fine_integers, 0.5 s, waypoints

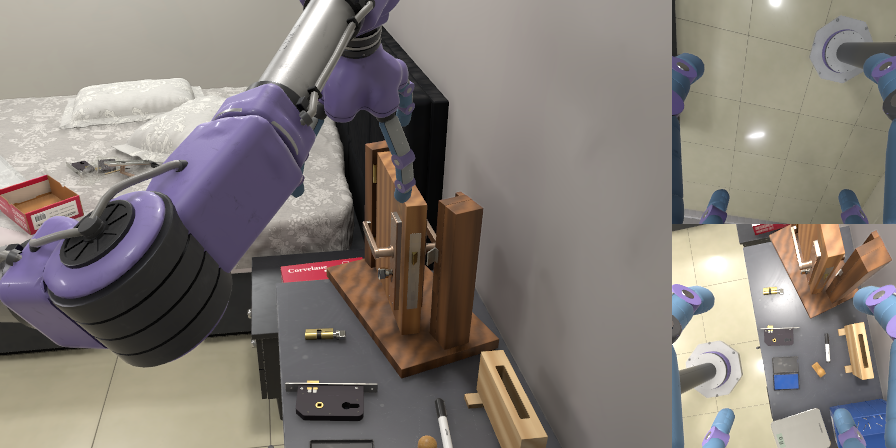R 495 -569 539, 37 20 -91, -33 -88 -33, 180, tips 0 -100 179, 99 0 179, 0 99 179, -99 0 179. L 328 363 552, 0 0 -100, 0 -100 0, 195, tips 0 110 179, 110 0 179, 0 -110 179, -110 0 179. Camera -242 -907 872, 78 39 -49, 43 -90 -2
49540,-56949,53879,-27684,5743,-4796,17951,0,-9969,17927,9942,-2,17947,2,9942,17947,-9942,-1,17947,32821,36330,55220,31415,5,-1,19540,0,10979,17881,10987,-1,17877,-2,-10987,17877,-10987,2,17877

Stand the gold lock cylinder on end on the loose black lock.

53762,-52081,44252,-24641,9242,-2580,14764,0,-8684,17858,7740,-2,17865,3,7739,17865,-7738,-1,17865,32851,36338,55215,31414,1,0,19540,0,10979,17881,10987,-1,17877,-2,-10987,17877,-10987,2,17877
